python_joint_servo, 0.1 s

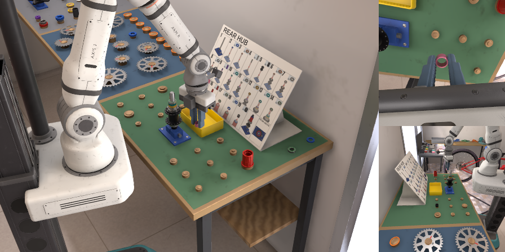R joints -8 13 136 -1 30 -23, 407 50 143, 0 -1 -100, 53 -85 1, 19. Torso joints 536. Camera 106 -1068 1023, 19 77 -61, 97 -26 -3
arm.servo_j([-0.146, 0.234, 2.375, -0.013, 0.532, -0.404])
arm.gripper.move(0.019)
torso.move(0.536)

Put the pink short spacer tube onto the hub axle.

arm.servo_j([-0.275, 0.147, 2.368, 0.001, 0.629, -0.287])
arm.gripper.move(0.015)
